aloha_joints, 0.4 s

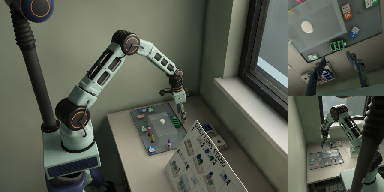R joints -25 49 -7 90 0 33 30, 591 186 78, 16 -3 -99, 15 99 0, 81. Torso joints 386. Base. Camera 63 -978 1110, 22 79 -58, 96 -29 -4
[-0.439, 0.850, -0.114, 1.569, 0.003, 0.582, 0.516, 0.59, 0.386, 0.000, 0.000, 0.000]

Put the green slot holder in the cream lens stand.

[-0.559, 0.851, -0.170, 1.665, 0.004, 0.470, 0.651, 0.59, 0.386, 0.000, 0.000, 0.000]
